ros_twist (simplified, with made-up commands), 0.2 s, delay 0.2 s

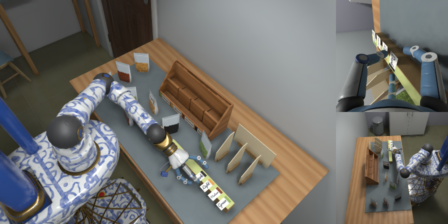R 374 -331 69, 13 -83 -54, 42 54 -73, 69, tips 0 -20 147, 32 18 147, -61 36 147. Base. Camera 0 -577 1078, 41 46 -79, 74 -67 0

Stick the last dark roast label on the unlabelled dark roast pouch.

twist: {linear: {x: 0.000, y: 0.000, z: 0.000}, angular: {x: 0.00, y: 0.00, z: 0.00}}
gripper: {position: 0.053}
thumb: {thumb_x: 0.000, thumb_y: 0.008, thumb_z: 0.001}
index: {index_x: -0.031, index_y: -0.011, index_z: 0.010}
middle: {middle_x: 0.000, middle_y: 0.000, middle_z: 0.000}
cmd_vel: {linear: {x: 0.000, y: 0.000}, angular: {z: 0.00}}
